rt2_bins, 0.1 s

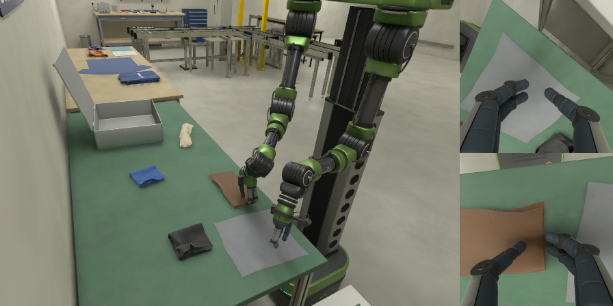R 459 36 26, 0 -4 -100, 0 100 -4, 31, tips 0 -25 145, 12 23 147, -12 23 147. L 515 333 92, 0 0 -100, 87 49 0, 24, tips 0 21 145, 12 -20 146, -12 -20 147. Base. Camera 1000 828 817, -42 -75 -51, -88 47 4

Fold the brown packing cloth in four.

0 128 128 126 128 128 128 192 128 128 128 128 128 128 128 128 128 128 128 128 128 128 128 206 128 128 128 128 128 128 128 128 128 128 128 128
